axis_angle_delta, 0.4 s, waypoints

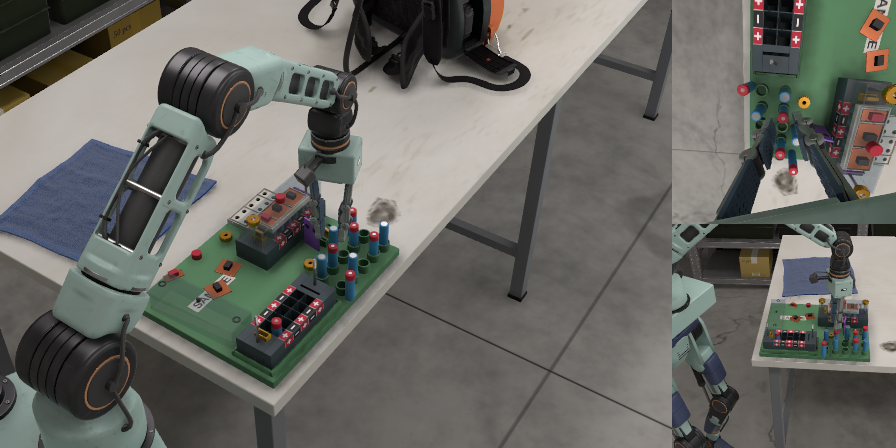R 549 250 984, -1 -1 -100, -68 73 -1, 27. Base. Camera -101 -791 2066, 40 64 -66, 84 -54 0

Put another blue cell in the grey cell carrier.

position: 0.9 0.6 -1.3; rotation: 0.32 -0.28 0.90 1.3
base: 0.0 0.0 0.0
